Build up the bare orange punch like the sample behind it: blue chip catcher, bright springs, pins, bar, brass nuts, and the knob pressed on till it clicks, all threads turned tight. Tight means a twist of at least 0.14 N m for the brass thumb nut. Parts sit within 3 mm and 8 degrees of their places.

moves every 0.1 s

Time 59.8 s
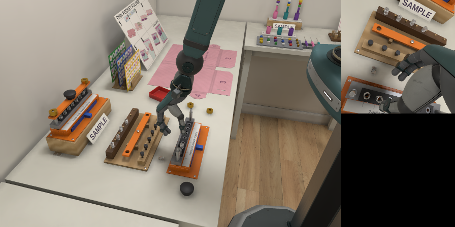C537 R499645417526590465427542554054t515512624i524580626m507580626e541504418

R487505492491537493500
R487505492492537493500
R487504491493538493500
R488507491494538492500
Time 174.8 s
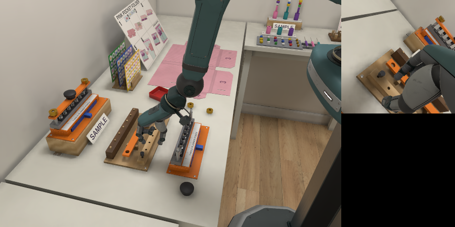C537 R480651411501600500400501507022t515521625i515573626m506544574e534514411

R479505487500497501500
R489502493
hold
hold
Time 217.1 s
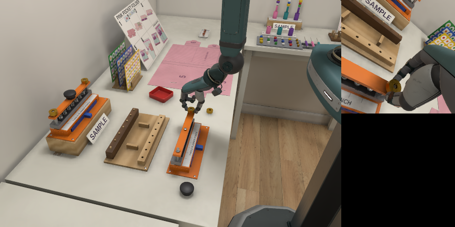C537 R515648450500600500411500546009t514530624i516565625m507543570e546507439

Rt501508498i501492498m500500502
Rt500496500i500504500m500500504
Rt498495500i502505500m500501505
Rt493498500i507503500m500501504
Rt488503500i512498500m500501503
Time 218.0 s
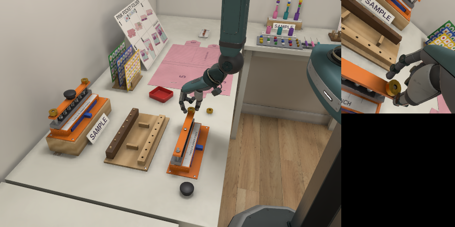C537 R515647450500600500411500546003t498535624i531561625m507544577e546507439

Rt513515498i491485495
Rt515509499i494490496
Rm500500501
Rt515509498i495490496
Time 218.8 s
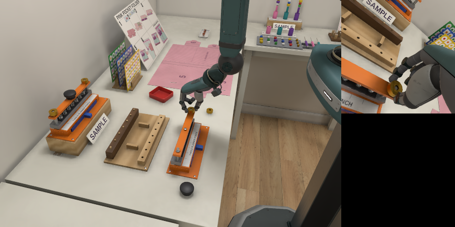C537 R515648450499600500411499545002t499535622i523559624m507544579e546507438

hold
Rt521514497
Rt518495503i495507501
Rt519493503i496510501
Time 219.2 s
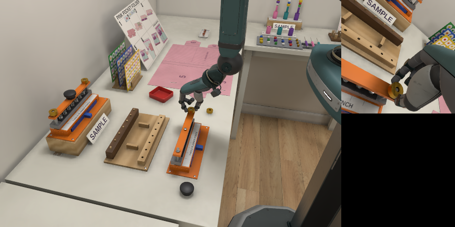C537 R514648450499600500411499545005t498533622i517561624m507544579e545507438

Rt516492502i497509501
Rt503497500i503504500
Rt490501500i510499500
Rt485506500i515494500
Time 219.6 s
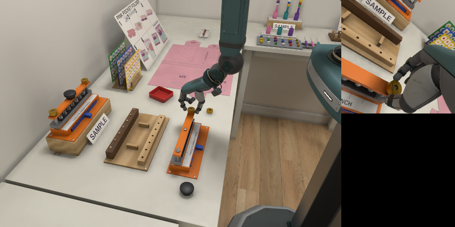C537 R515648450500600500411500546016t510526624i519569625m507545579e546507439

Rt486509500i513492500
Rt495510499i505491499
Rt506513499i497488497
Rt513516498i492485495
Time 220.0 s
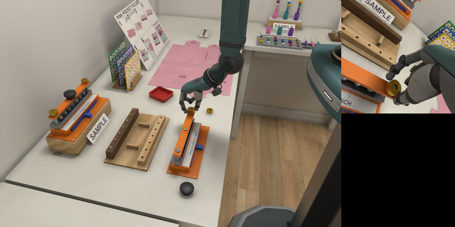C537 R515648450500600500411500546000t499536624i530558624m507545579e546507439

Rt515510500i493489497
Rt514509499
Ri494490496
Rt515510497i494490495
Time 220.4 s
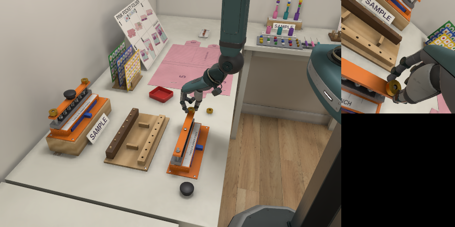C537 R515647450499600500411499546000t500536624i527558625m507545579e546507439

Rt517511497i494490495
Rt518512496i494490495
Rt519512496i494490495
Rt520513496i495489495
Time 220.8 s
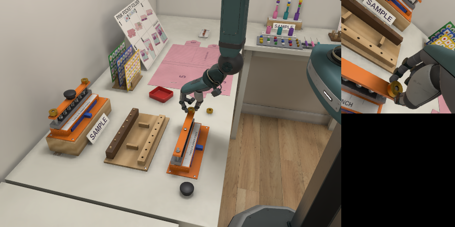C537 R515648450499600500411499545002t498535622i521559624m507545579e546507438

hold
Rt519513497i498490496
Rt519507500i498497499
Rt517496502i498505501
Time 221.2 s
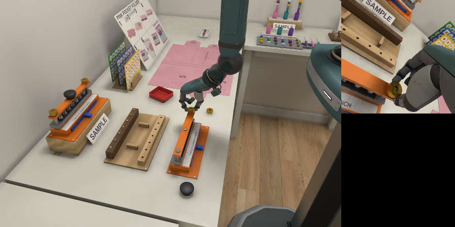C537 R514648450499600500411499545005t500533622i517561624m507545579e546507438

R503498501500501499500t516492503i498509501
Rt514493502
Ri500504500
Rt500499500
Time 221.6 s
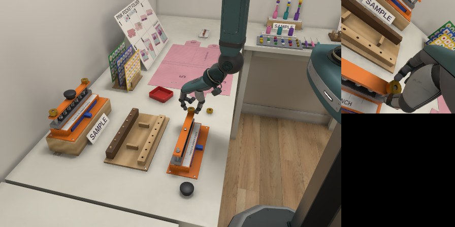C537 R515647450500600500411500546016t514526624i515570625m507545579e546507438

hold
hold
Rt501499500m500499498
Ri500499501
Rt501496500i500503501m500499498
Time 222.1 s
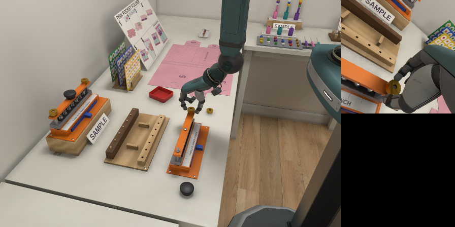C537 R515647450500600500411500546017t515524624i515570625m507544577e546507439

R502496503500501500500t501495500i500505500m500499498
R505489506500502500500t500495500m500500498
R515489518500506500500
R526494532500511500500t500499500
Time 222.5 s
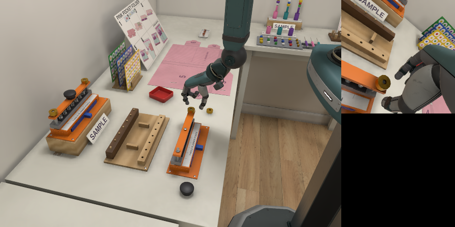C537 R519644455500600500414500551025t515519624i515574625m507544575e549504440

R533500541500514500500
R534504544500515500500
R532514540500514500500
R528525534500512500500
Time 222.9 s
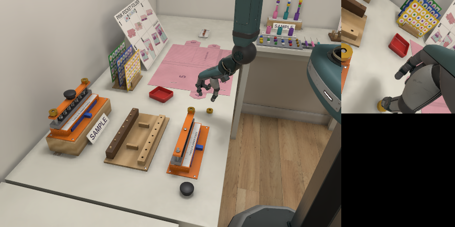C537 R532648472500600500427500568025t515519624i515575625m507544575e557506453

R520533524500508500500
R511535514501504500500
R506526506
hold
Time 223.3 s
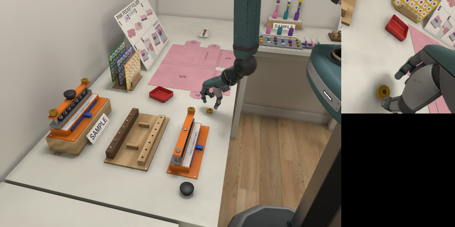C537 R536660477500600500431500572025t515519624i515575625m507544575e556519462

R501502501500500500500
hold
hold
R500505499
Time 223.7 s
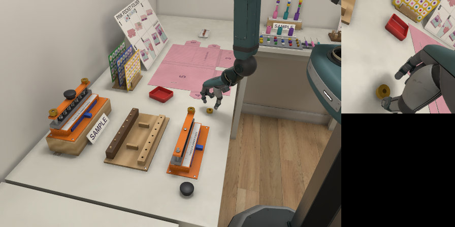C537 R537660477500600500431500572025t515519624i515575625m507544575e556519462

R500512498
R500517498
R500517500
R500511500
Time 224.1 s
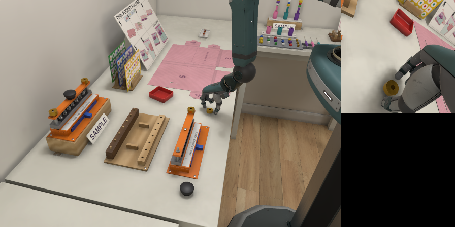C537 R537667477500600500431500572025t515519624i515575625m507544575e554526464

R500504500
hold
hold
Rt500505500i500497500
R500500500
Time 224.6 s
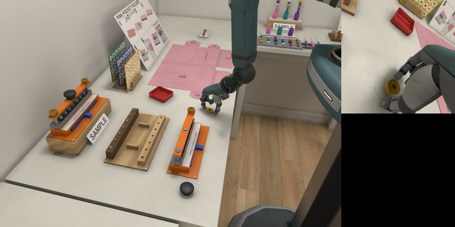C537 R537667477500600500431500572024t515520624i515574625m507544575e554527464

Ri500497500
Rt500504500i500497500
Ri500497500
Rt500503500i500497500
Rt500503500i500497500
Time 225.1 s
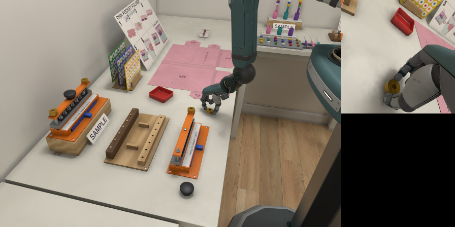C537 R537667477500600500431500572015t515527624i516569625m507544575e554527464

Rt500503500i500497500
Rt500504500i500497500
Ri500497500
Rt500499500i500501500
Rt500504499i500496499m500500498
Rt501509498i501491498m500500497
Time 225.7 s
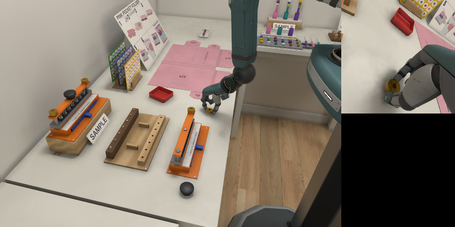C537 R537667477500600500431500572012t515529624i516567625m507544575e554527464

Rt501513496i501488497m500500497
R500496500m500500497
R500485499t501512497m500500497
R499471497500499500500i502489497m500500497
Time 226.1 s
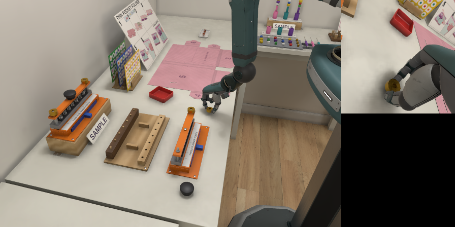C537 R537665476500600500431500572009t516531624i515565625m507544571e555524463

R496457491500497500500m500500497
R492452483500495500500m500500497
R486456471500491500500
R481466460500488500500m500500497
